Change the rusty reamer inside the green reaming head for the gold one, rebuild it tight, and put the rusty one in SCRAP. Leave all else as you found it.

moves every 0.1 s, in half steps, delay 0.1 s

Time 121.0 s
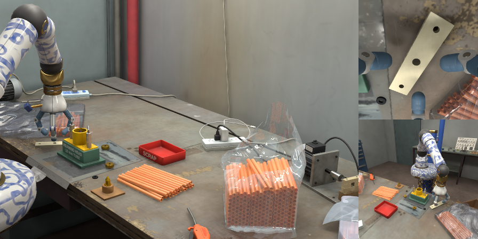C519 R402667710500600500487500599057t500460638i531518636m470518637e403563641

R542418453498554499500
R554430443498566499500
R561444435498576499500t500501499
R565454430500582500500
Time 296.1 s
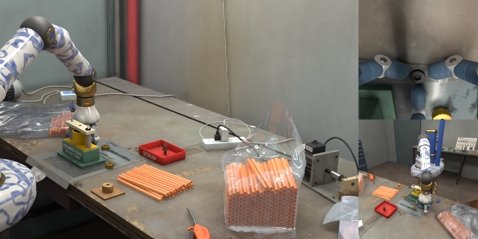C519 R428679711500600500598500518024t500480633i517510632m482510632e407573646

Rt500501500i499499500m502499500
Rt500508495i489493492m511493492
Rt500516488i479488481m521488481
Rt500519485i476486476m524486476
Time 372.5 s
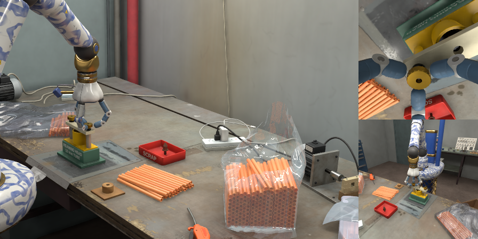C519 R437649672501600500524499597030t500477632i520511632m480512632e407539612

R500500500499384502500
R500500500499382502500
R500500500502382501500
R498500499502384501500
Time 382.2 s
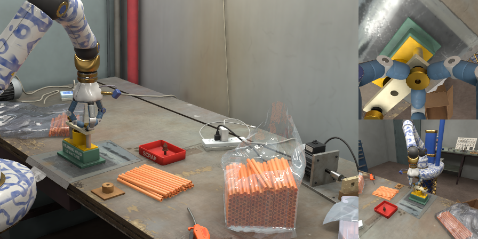C519 R436649672500600500436500423022t500481633i516510633m483510633e425545603

R500500500500570500500t500501498i496498497m505497497
R500500500500596500500t500504497i493496495m509494495
R500500500500612500500t500506496i491495494m510493494
R502498501498620499500i491496494
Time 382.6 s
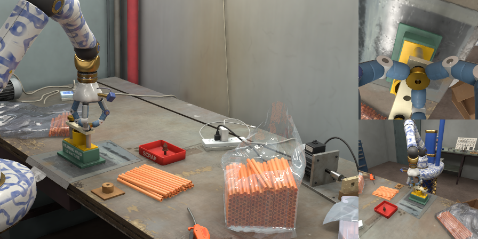C519 R436649672500600500408500461021t500481632i515508633m484510633e422543605

R502498501498622499500
R503498499500624500500
R503498499500624500500m508493494
R503498499498622499500
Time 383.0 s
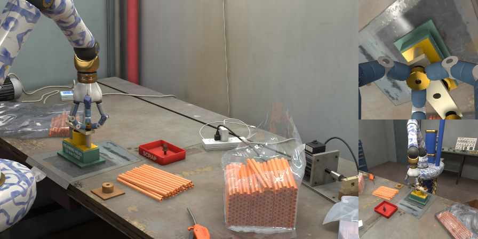C519 R436649672500600501412500547020t500482632i515508632m484510633e415541608

R503498499498622499500
R503498499500622500500
R503498499500622500500
R503498499500622500500
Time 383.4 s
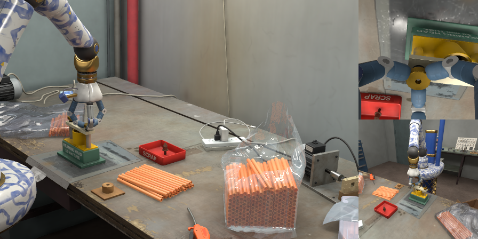C519 R436649672500600501480500598020t500482632i516508632m484509632e410540611

R503498499498622499500
R503498499498622499500
R501500498500622500500
R502498496500622500500
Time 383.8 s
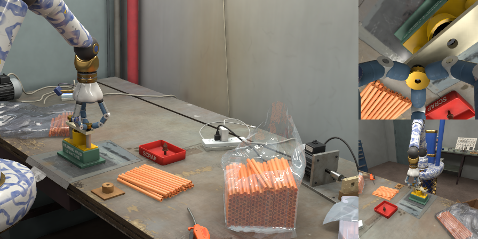C519 R436649672500600500564500577020t500481632i516508632m485509632e405539614

R501498498498622499500
R501498498498622499500
R501498498501622498500
R501498498501622498500i490498495m507494495
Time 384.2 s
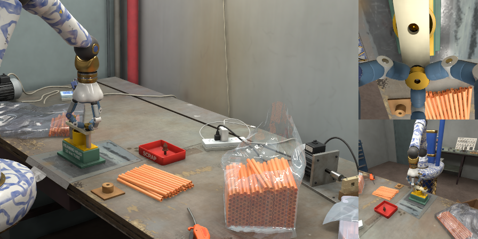C519 R436649672500600499600500499020t500481632i515508632m485509632e400540617

R501498498500622500500
R501498498500622500500
R501498498498622499500
R501498498499622497500
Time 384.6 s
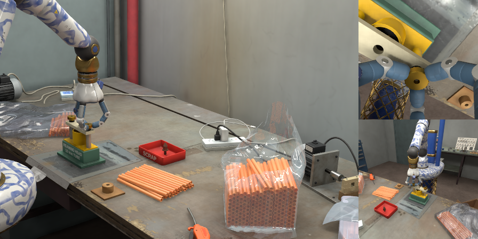C519 R436649672500600500563500422020t500481632i514508632m484508632e395540620

R502498501501618498500
R502498501501596498500i493496495
R502498501500570500500
R502498501500538500500
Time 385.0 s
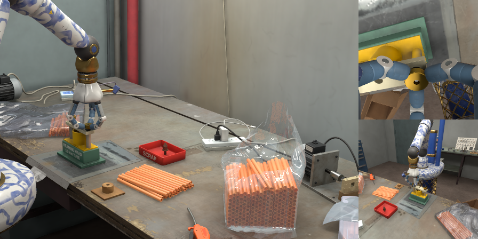C519 R436649672500600500486500401020t500481632i513509632m483508633e391541623

hold
hold
R500500500500500500500
hold
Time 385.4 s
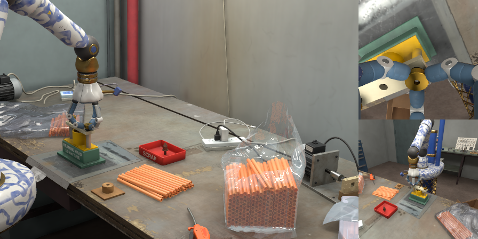C519 R436649672500600500469500405020t500481632i513509632m483508633e389542624

hold
hold
R502498501500496500500t500505498i495496496m508495495
R502498501500492500500t500502499i498498498m504498498
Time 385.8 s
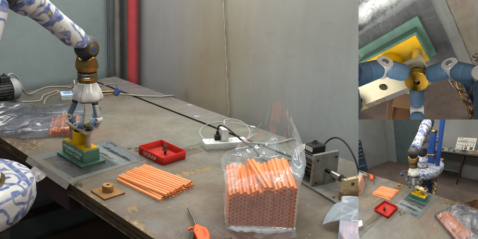C519 R436649672500600500470500405020t500481632i513509632m483508632e389541624

R502498501500476500500t500499500i501500500m500500501
R502498501500456500500i501500500m499500500
R502498501500426500500t500498500i501500500m499501500
R500500500500400500500t500497500i502501500m499501499
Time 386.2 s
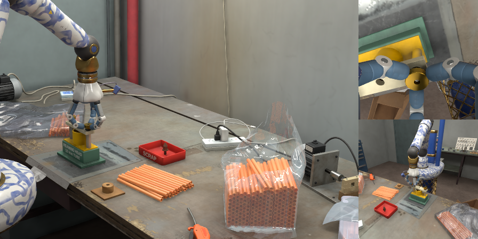C519 R436649672500600500493500400023t500480632i515510632m481509633e391541623

R500500500499386502500t500497499i503501499m498502499
R501500498499382502500t500498500
R500500500500382500500i503502500
R498500499502382501500i503501501m500501500
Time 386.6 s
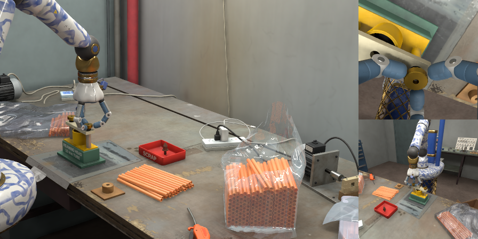C519 R437649672500600499568499427028t500477632i517511632m479510632e395540620

R498500499499384502500
R501500498499384502500
R500500500500382500500
R500500500502382501500m500501500
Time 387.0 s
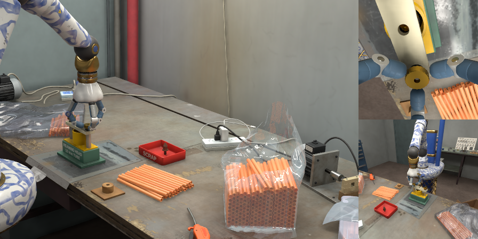C519 R436649672500600499600500503030t500477632i520512632m479511632e400539617

R500498500501384503500
R500498500499384502500
R500500500500382500500
R500500500502382501500
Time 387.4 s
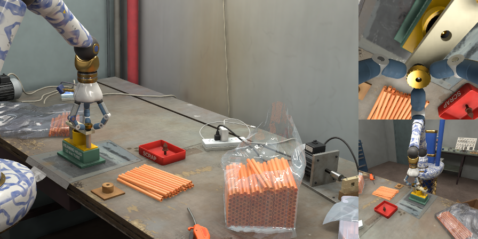C519 R436649672500600500564500577030t500477632i520512632m479512632e404539614

R500500500502384501500
R500500500500384500500
R500500500500382500500
R500498500500382500500
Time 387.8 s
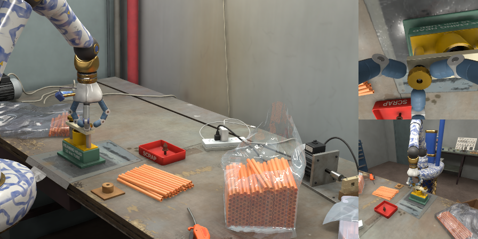C519 R436649672501600500484500599030t500477632i520512632m479512632e409539611

R500498500500384500500
R500500500500384500500
R500500500499384502500
R500500500499382502500
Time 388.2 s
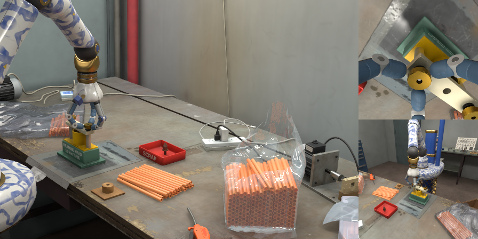C519 R437649672500600500415500553030t500477632i520512632m479512632e414540609

R498500499502382501500
R498500499502384501500
R500500500502384501500
R502500501500386500500
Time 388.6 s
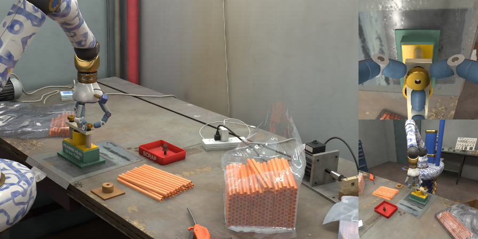C519 R436649672499600500404500472030t500477632i520512632m479512632e420542606

R500498500500406500500
R498498499502434501500
R500500500502464501500
hold
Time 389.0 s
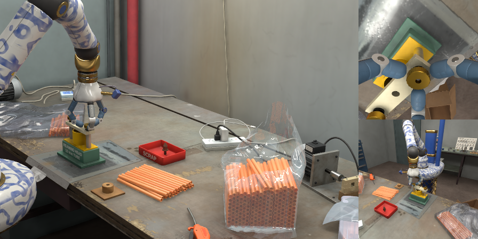C519 R436649672500600500438500422030t500477632i520512632m479512632e425545603

R500500500
hold
Rt500503500i498499500m502499500
R500500500500502500500t500505500i496498500m504498500
R500500500500504500500
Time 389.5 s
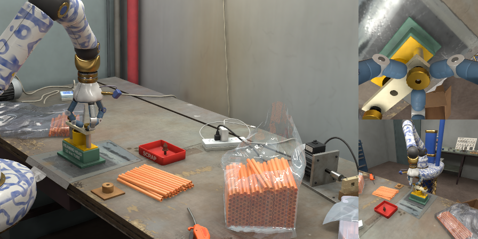C519 R436649672499600500439500420028t500478632i519511633m480512632e426545603

R500500500500512500500t500504500i496497500m504498500
R501500498500524500500t500498500i496497500m504497500
R501500498498546499500t500500499i498499498m502498498
R500500500498570499500t500505496i492496494m508495494
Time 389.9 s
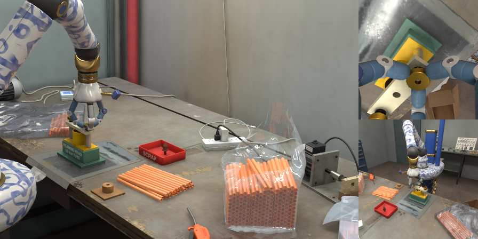C519 R436649672499600500430500429022t500480633i516508633m483510633e425545603

R499500502500592500500t500510494i487494490m513492490
R500498500500606500500t500510494i485493489m515491489
R500498500500612500500t500509495
R502498501498612499500
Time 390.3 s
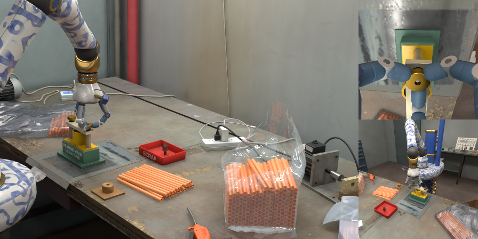C519 R436649672499600500401499490018t500483631i515507631m484510631e420542605

R502498501498612499500
R502498501498614499500
R502498501500614500500
R502498501500612500500
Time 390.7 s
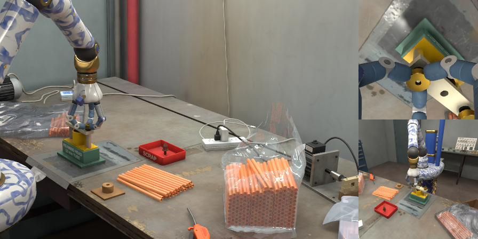C519 R436649672500600500425500566018t500483631i515507631m485510631e415541609

R502498501500612500500
R504498500498614499500
R504498500498614499500i485495490m513490490
R504498500500612500500
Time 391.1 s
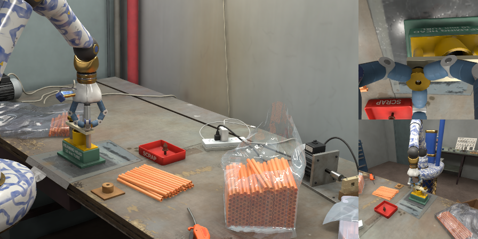C519 R436649672500600500496500600018t500483631i516506631m485510631e409540611

R504498500500612500500
R505498498500614500500
R503498497498614499500i484496490
R503498497498612499500
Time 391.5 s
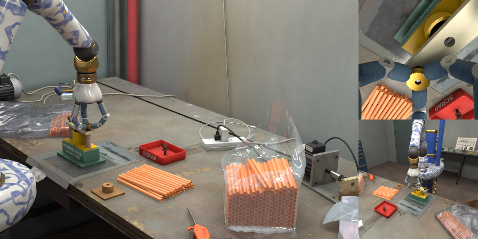C519 R436649672500600500571500571018t500483631i516506631m486510631e405539614

R503498497500612500500
R503498497501614498500
R503498497500614500500
R503498497500614500500i483498490m512489490
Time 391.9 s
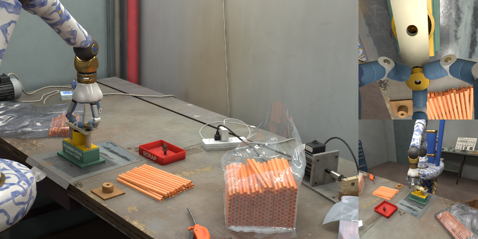C519 R436649672500600500600500497018t500483631i516505631m486511631e400539617

R503498497498614499500
R502498496498608499500
R500500500500500500500i482499490m510487491
hold
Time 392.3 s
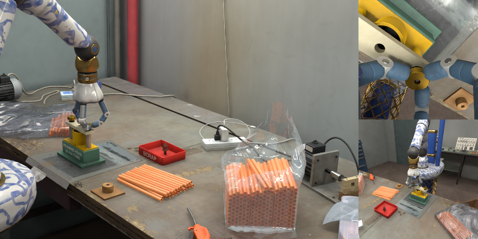C519 R436649672500600499573500432018t500482631i515507631m488512631e396540620

hold
Rt500510493i487495491
hold
Ri488494492
R498498499500510500500
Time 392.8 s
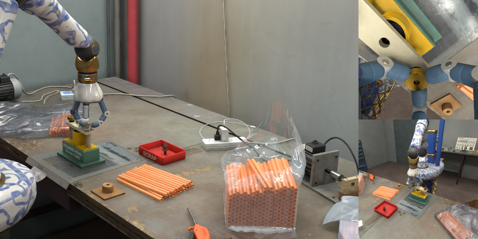C519 R436649672500600500586500449018t500482631i512509631m486510632e397540619

R498498499500526500500
R498500499500548500500
R500500500500570500500i488494491m510487490
R500498500501566498500
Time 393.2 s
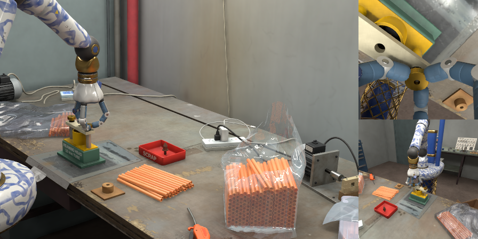C519 R436649672499600500571500430018t500482631i514508631m488512631e397540620

R500500500500472500500m507484491
hold
Ri488498493m507482490
hold
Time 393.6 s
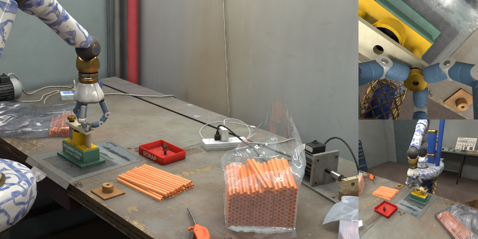C519 R437649672499600500574500433018t500481631i512507630m486511631e397540620

hold
R496500498500514500500
R496498498500534500500
R496498498501558498500
R496500498499574497500
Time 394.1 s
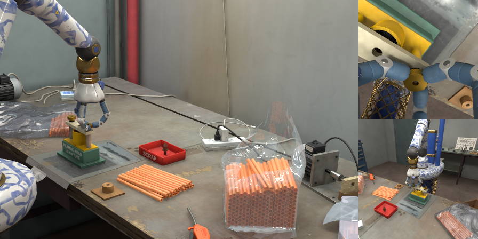C519 R437649672499600500566500425018t500481631i512507630m486512631e396540620

R496500500498576499500
R500500500500500500500t500512493i489501494m506480490
hold
Ri489503495m505478490
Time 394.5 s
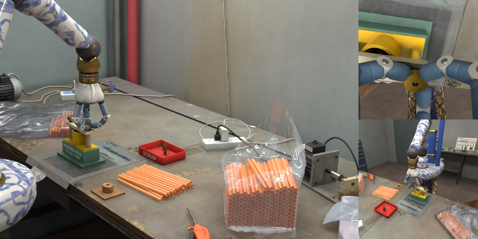C519 R437649672499600499538500408017t500482631i513503630m488514631e394541622

hold
hold
R500500500
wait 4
R500500500500500500500t500511493i491503496
hold
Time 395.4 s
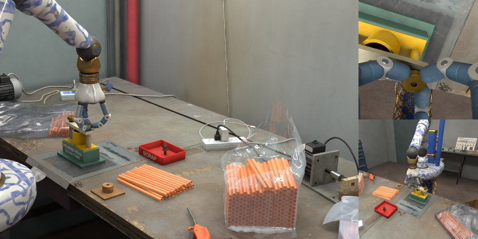C519 R437649672499600500546500411016t500481631i511504630m487513631e395541621

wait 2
Rt500508496i495500498m506487494
R498498499t500502499i499500500m502496499
R496498500t500499500i501500500m499500500
Rt500499500i501501500m499500500
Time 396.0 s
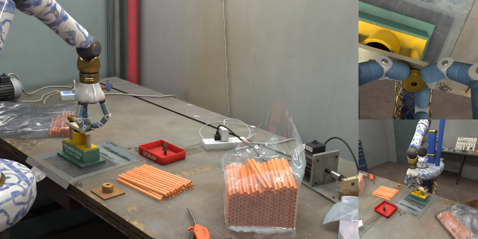C519 R437649672499600500546500411018t500480631i512505631m487514632e395541621

R498500499500502500500t500498499i501502499m498500499
R498500499t500498499i501502499m497500499
Rt500493501i508506500m492501500
Rt500488503i516511502m486504502
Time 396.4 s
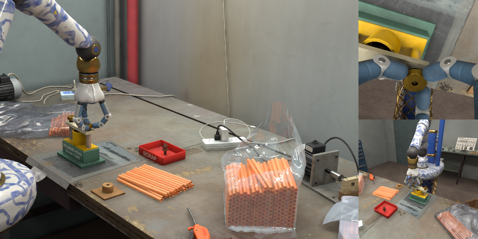C519 R437649672499600500545500411023t500478631i515507630m485515631e395541621

Rt500487507i520513509m483505509
Rt500484514i517511515m484506515
Rt500484512i513508512m485506512
Ri508505507
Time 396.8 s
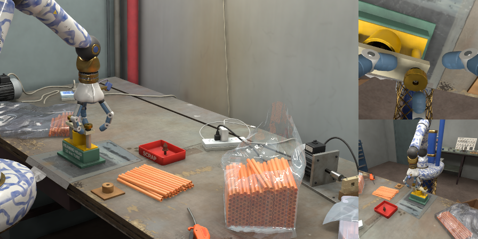C519 R437649672499600500545500411062t500465640i536521642m465521643e395541621

Rt500486505
Rt500485503
Rt500485502
Rt500485501
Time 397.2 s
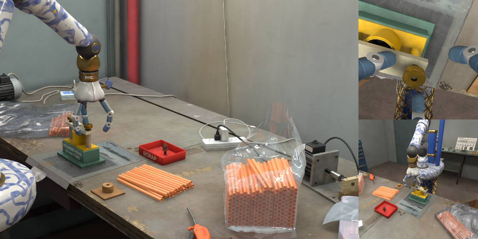C519 R437648672499600501545501411073t500461644i541524646m459524646e395540620

Rt500486501
Rt500487502
Rt500488502
Rt500489503
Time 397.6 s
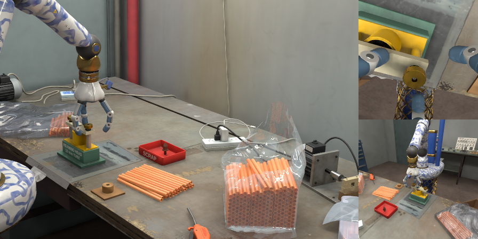C519 R437648672499600501545502411078t500454644i541524646m459524646e395540620

hold
Rt500490503
hold
Rt500489503
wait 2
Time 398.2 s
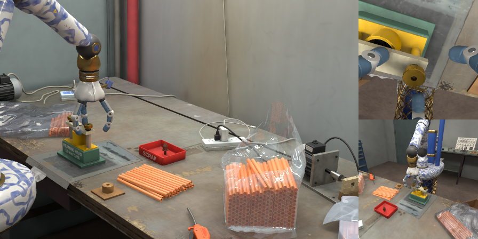C519 R437647672499600502545502411078t500454646i541524646m459524646e395540620

R497508503
R497488503
R496464498495498498500
R494436489496490498500t500502499
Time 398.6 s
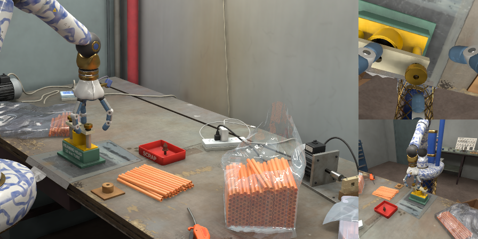C519 R437646672499600501545501411084t500444648i541524646m459524646e394539619

R489426480498480499500t500507499
R484438471498472499500t500507499
R480454465500468500500t500505499
R478468464500466500500
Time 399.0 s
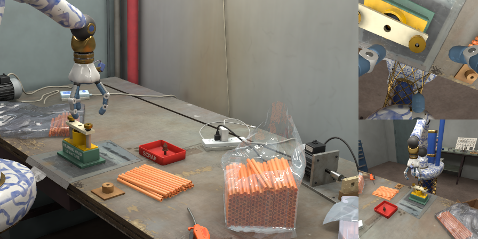C519 R434632667500600500559500419080t500450647i541524646m459524646e391534611

R478474464500464500500t500501500
R477478464498464499500
R477478462497466501500
R479478463499466502500
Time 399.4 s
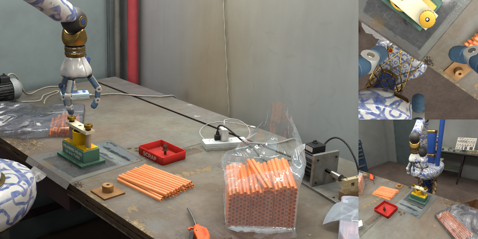C519 R429627659501600500577500437079t500452647i541524646m459524646e389530600

R478478464500464500500
R478478464500466500500
R480480465500468500500
R484484471499474502500
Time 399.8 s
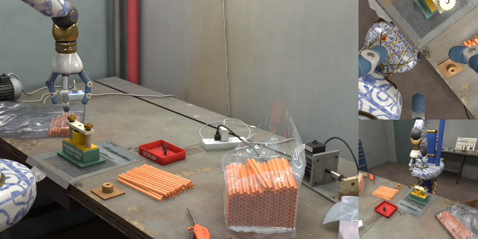C519 R425622652501600501591500458079t500452647i541524646m459524646e386527590

R489488480497482501500
R495494491
R498498499500498500500
hold
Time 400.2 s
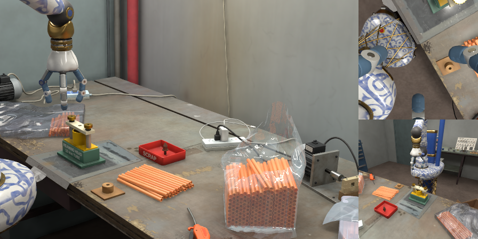C519 R423620648500600500595500468079t500452647i541524646m459524646e385526584

hold
hold
hold
hold
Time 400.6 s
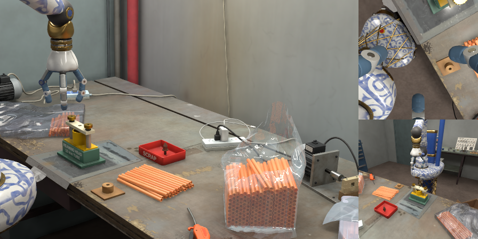C519 R423620648500600500595500468079t500452647i541524646m459524646e385526584

hold
hold
hold
hold
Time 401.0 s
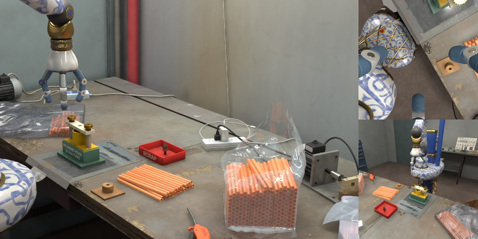C519 R423620648500600500595500468079t500452647i541524646m459524646e385526584

done
